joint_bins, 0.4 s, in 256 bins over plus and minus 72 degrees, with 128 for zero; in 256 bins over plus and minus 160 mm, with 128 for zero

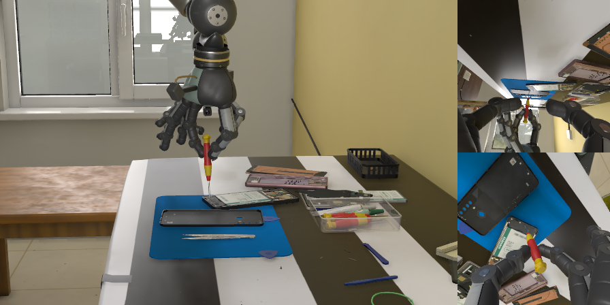R joints 77 4 -103 106 -74 -15 48, 337 78 798, -4 11 -99, -79 61 10, 5, tips 0 -11 143, 23 78 145, 0 12 146, -23 78 145. L joints 74 81 -117 111 -31 24 -64, 348 270 788, 0 -71 -71, 100 0 0, 29, tips 0 24 129, 23 -102 129, 0 -23 131, -23 -103 129. Torso joints 728. Base. Camera 321 -1054 1051, 4 97 -22, 100 -4 0

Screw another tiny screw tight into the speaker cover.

127 125 127 132 123 117 220 0 128 128 128 128 128 128 128 128 128 128 128 128 128 128 128 128 128 128 128 59 128 128 128 128 128 128 128 128 128 128 128 128 128 128 128 128
